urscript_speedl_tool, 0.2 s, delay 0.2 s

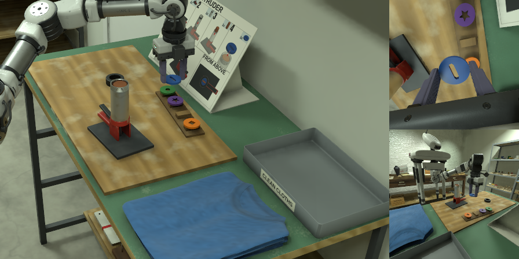R -13 917 1648, 1 100 1, 91 -1 41, 49. Base. Camera 1087, 3 55 83, 100 -5 0

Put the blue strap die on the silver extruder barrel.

speedl(in_tool([-0.033, -0.207, -0.110, 0.00, 0.00, -0.04]), a=5)
rq_move(165)
set_base([0.000, 0.000, 0.00])
